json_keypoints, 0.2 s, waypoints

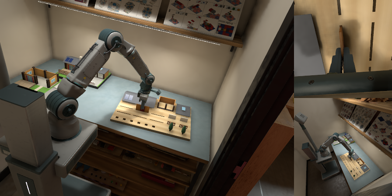R 495 -285 55, 0 0 -100, -100 -10 0, 3. Base. Camera -572 -520 854, 82 17 -55, 29 -94 15
{"arm": {"points": [495.3, -284.7, 175.2, 506.7, -283.6, 55.2, 483.8, -285.8, 55.2]}, "base": [0.0, 0.0, 0.000]}

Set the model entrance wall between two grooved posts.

{"arm": {"points": [495.0, -282.5, 190.1, 504.9, -281.6, 70.1, 485.0, -283.5, 70.1]}, "base": [-0.1, 0.0, 0.000]}
